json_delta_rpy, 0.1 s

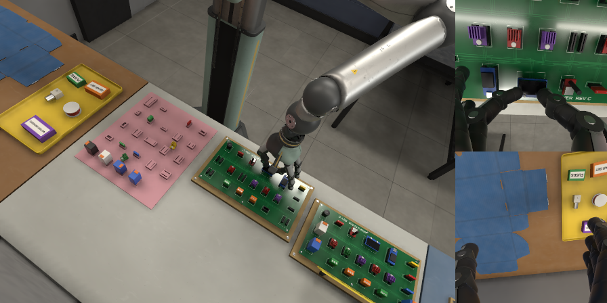R 536 -447 334, 0 0 -100, 0 100 0, 126, tips 0 -75 145, 23 74 147, 0 74 147, -23 74 147. L 352 446 63, 0 -4 -100, 4 -100 4, 16, tips 0 16 145, 23 -79 145, 0 -18 146, -23 -78 145. Base. Camera 795 484 728, -51 -21 -84, -56 82 13

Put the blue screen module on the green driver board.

{"left": {"position": {"x": -0.5, "y": -0.1, "z": -1.7}, "rotation": {"roll": 0.0, "pitch": 0.2, "yaw": 0.0}, "grip": 0.01}}
